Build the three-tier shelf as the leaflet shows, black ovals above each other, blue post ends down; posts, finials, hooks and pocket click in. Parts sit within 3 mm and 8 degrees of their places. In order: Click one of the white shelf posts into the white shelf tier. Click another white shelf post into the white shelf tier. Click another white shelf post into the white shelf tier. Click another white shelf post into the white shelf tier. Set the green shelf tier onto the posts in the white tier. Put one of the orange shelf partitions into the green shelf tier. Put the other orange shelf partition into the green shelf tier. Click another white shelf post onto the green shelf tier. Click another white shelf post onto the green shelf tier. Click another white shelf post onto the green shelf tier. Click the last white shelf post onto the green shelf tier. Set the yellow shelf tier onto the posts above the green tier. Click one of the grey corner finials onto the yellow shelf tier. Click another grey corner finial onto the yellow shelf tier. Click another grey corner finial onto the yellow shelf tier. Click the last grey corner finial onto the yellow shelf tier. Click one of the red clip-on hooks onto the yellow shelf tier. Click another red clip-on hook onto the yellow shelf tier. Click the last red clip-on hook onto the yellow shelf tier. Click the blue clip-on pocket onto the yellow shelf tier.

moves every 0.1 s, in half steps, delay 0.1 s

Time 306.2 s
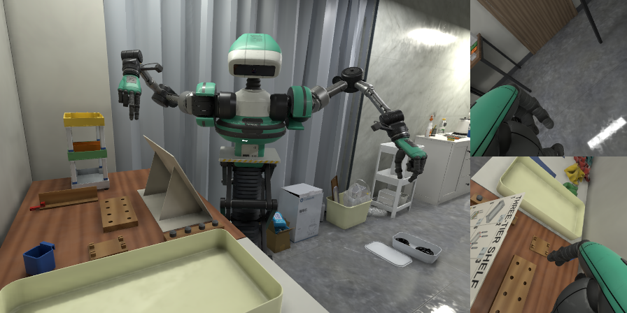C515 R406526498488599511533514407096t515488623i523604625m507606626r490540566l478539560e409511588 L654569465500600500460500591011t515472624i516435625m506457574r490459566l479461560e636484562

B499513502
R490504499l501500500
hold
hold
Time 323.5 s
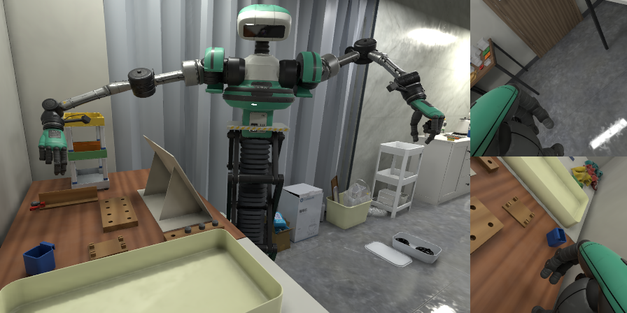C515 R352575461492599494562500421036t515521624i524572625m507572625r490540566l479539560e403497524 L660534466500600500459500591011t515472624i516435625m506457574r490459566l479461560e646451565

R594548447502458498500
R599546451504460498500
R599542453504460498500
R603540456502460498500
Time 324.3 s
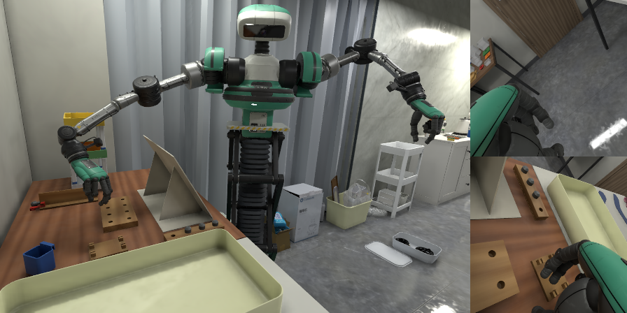C515 R393592443498600494595500467036t515521624i524572625m507572625r490540566l479539560e412505510 L660534466500600500459500591011t515472624i516435625m506457574r490459566l479461560e646451565

R614526475502460500500e518498473
R615524481504460500500e522500472
R617520483504460500500
R617518487504460500500
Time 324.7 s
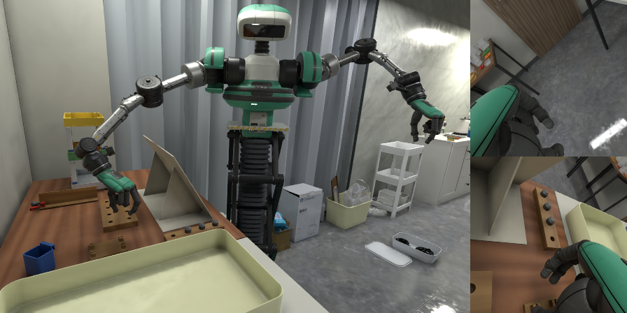C515 R416598439499600496600500496036t515521624i524572625m507572625r490540566l479539560e416506504 L660534466500600500459500591011t515472624i516435625m506457574r490459566l479461560e646451565

R620516491502460500500
R620512497502460500500
R618510501504460500500
R619508505504460500500
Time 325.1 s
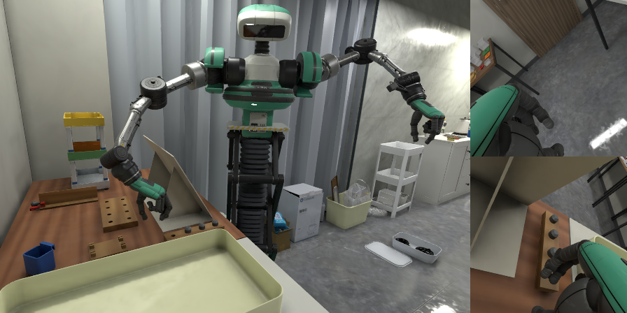C515 R440601438500600498597500524036t515521624i524572625m507572625r490540566l479539560e422507498 L660534466500600500459500591011t515472624i516435625m506457574r490459566l479461560e646451565

R615508509502460500500
R595508511502466500500
R569508509502476500500
R535506505502488500500
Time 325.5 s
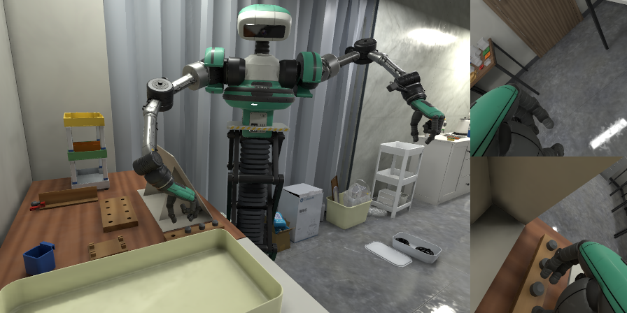C515 R461603440500600500588500548036t515521624i524572625m507572625r490540566l479539560e429508492 L660534466500600500459500591011t515472624i516435625m506457574r490459566l479461560e646451565

R512502503
R500500500500500500500
hold
hold
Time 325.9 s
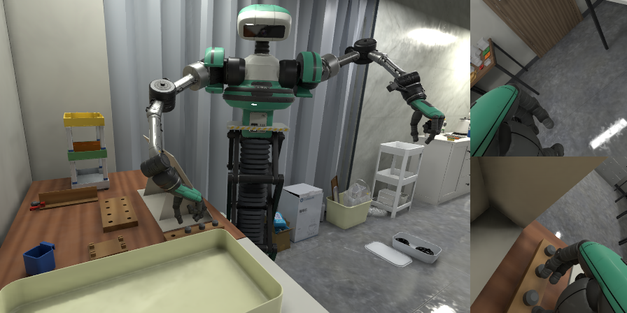C515 R464603440500600500586500551036t515521624i524572625m507572625r490540566l479539560e432508491 L660534466500600500459500591011t515472624i516435625m506457574r490459566l479461560e646451565

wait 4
R498516500
R498534500
R500542502
R502534502
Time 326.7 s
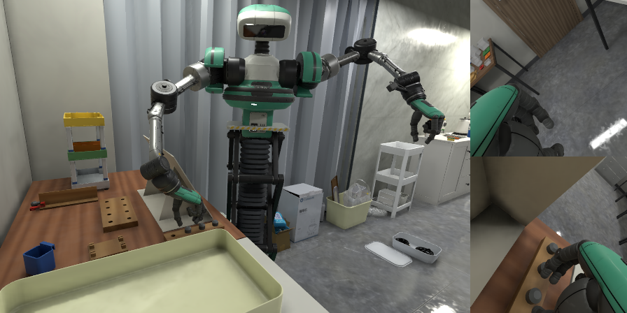C515 R464605440500600500586500551036t515521624i524572625m507572625r490540566l479539560e434511490 L660534466500600500459500591011t515472624i516435625m506457574r490459566l479461560e645451565

R502520502
R500508500
hold
Rt500502500i500498500m500498500
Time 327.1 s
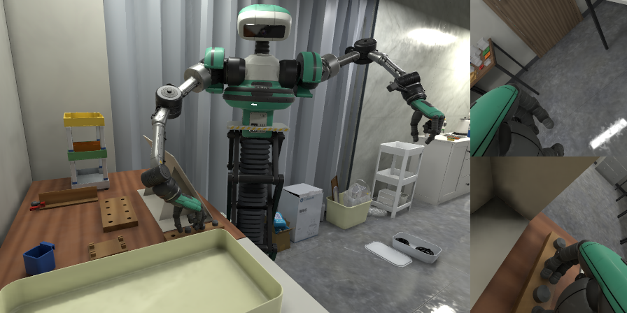C515 R464611440500600500586500551036t515521624i524572625m507572625r490540566l479539560e438514490 L660534466500600500459500591011t515472624i516435625m506457574r490459566l479461560e646451565

Rt500505500i500496500m500496500
Ri500496500
Rt500504500i500496500m500496500
Rt500503500i500496500m500496500
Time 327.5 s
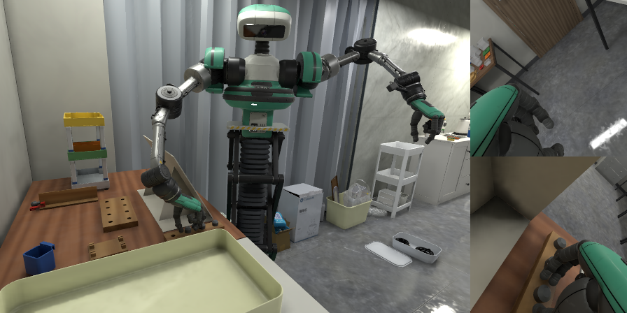C515 R464611440500600500586500551029t515525624i524569625m507569625r490540566l479539560e438514490 L660534466500600500459500591011t515472624i516435625m506457574r490459566l479461560e646451565

Rt500503500i500496500m500496500
Rt500503500i500496500m500496500
Rt500504500i500496500m500496500
Rt500504500i500496500m500496500
